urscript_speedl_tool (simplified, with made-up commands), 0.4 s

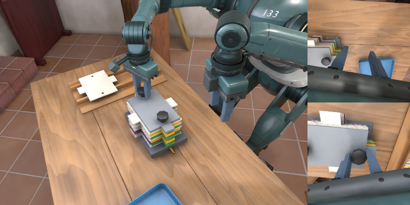R -71 538 634, 0 100 -1, -73 0 69, 35. L 135 448 445, 0 100 0, 27 0 -96, 49. Base. Camera 671, -4 68 73, 100 7 0

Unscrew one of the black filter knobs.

right: speedl(in_tool([-0.001, 0.001, -0.001, -0.01, -0.01, -2.09]), a=5)
right: rq_move(255)
left: speedl(in_tool([0.000, 0.000, 0.000, 0.00, 0.00, 0.00]), a=5)
left: rq_move(142)
set_base([0.000, 0.000, 0.000])
